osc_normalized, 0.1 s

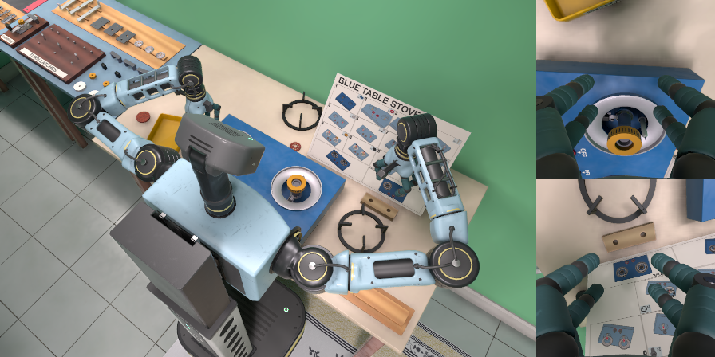R 443 -258 166, -1 0 -100, 25 97 0, 50, tips 19 -33 131, 19 33 131, -19 33 131, -19 -33 131. L 314 326 125, 0 -1 -100, 100 5 0, 62, tips 19 39 131, 19 -39 131, -19 -39 131, -19 39 131. Base. Camera -208 -353 1120, 41 34 -85, 60 -80 -3

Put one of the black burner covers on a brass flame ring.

[0.000, 0.000, 0.000, 0.000, 0.000, 0.000, 0.11, 0.000, 0.000, 0.000, 0.000, 0.000, 0.000, 0.000, 0.000, 0.000, 0.000, 0.000, 0.000, -0.027, 0.134, -0.024, 0.009, 0.006, 0.021, -0.12, 0.000, 0.000, 0.000, 0.000, 0.000, 0.000, 0.000, 0.000, 0.000, 0.000, 0.000, 0.000, 0.000, 0.000, 0.000]
